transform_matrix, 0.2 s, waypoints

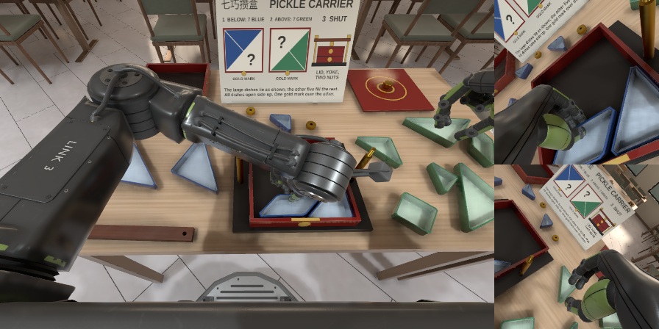R 369 -370 220, -1 0 -100, 93 38 -1, 18, tips 15 30 124, 24 63 125, 7 63 125, -10 40 66, -22 39 59. L 322 -105 50, -15 3 -99, -99 -8 15, 0, tips 15 -40 124, 24 -54 125, 6 -55 125, -10 -43 56, -22 -42 51. Base. Head 0 55. Camera 93 -3 499, 57 0 -82, 0 -100 0
right matrix: -0.379 0.925 -0.012 0.369 0.925 0.379 0.002 -0.370 0.006 -0.010 -1.000 0.220; gripper: 0.018; thumb: 0.015 0.030 0.124; index: 0.024 0.063 0.125; middle: 0.007 0.063 0.125; ring: -0.010 0.040 0.066; little: -0.022 0.039 0.059
left matrix: 0.071 -0.985 -0.154 0.322 -0.997 -0.076 0.026 -0.105 -0.037 0.152 -0.988 0.050; gripper: 0.000; thumb: 0.015 -0.040 0.124; index: 0.024 -0.054 0.125; middle: 0.006 -0.055 0.125; ring: -0.010 -0.043 0.056; little: -0.022 -0.042 0.051
base: 0.000 0.000 0.000
head: 0.000 0.961

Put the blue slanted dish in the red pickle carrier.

right matrix: -0.379 0.925 -0.012 0.369 0.925 0.379 0.002 -0.371 0.006 -0.011 -1.000 0.220; ring: -0.010 0.041 0.066; little: -0.021 0.039 0.060
left matrix: 0.071 -0.986 -0.154 0.320 -0.997 -0.076 0.027 -0.105 -0.038 0.151 -0.988 0.042; thumb: 0.017 -0.055 0.118; index: 0.022 -0.046 0.122; middle: 0.005 -0.047 0.121
